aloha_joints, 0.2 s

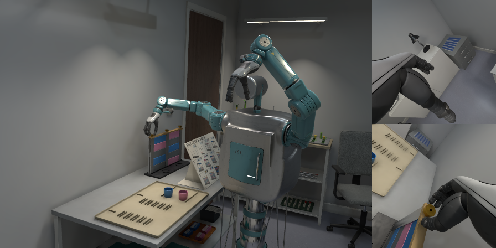R joints 88 127 -80 74 126 -74 -60, 153 -711 283, 1 0 -100, 100 9 1, 36, tips 15 21 124, 21 72 126, 4 72 126. L joints 131 26 -63 70 79 -115 42, 478 184 624, 0 0 -100, -100 0 0, 96, tips 15 12 123, 21 -106 124, 4 -106 125. Torso joints 348. Base. Camera 1499 912 750, -70 -69 -18, -70 71 4
[2.292, 0.447, -1.091, 1.225, 1.384, -2.008, 0.733, 1.00, 0.015, 0.012, 0.123, 0.021, -0.106, 0.124, 0.004, -0.106, 0.125, 1.530, 2.209, -1.404, 1.295, 2.192, -1.296, -1.048, 0.37, 0.015, 0.021, 0.124, 0.021, 0.072, 0.126, 0.004, 0.072, 0.126, 0.348, 0.000, 0.000, 0.000]

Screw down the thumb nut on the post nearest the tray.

[2.293, 0.448, -1.091, 1.226, 1.384, -2.008, 0.733, 1.00, 0.015, 0.012, 0.123, 0.021, -0.106, 0.124, 0.004, -0.106, 0.125, 1.523, 2.038, -1.361, 1.014, 2.228, -1.609, -1.447, 0.37, 0.015, 0.021, 0.124, 0.021, 0.072, 0.126, 0.004, 0.072, 0.125, 0.348, 0.000, 0.000, 0.000]
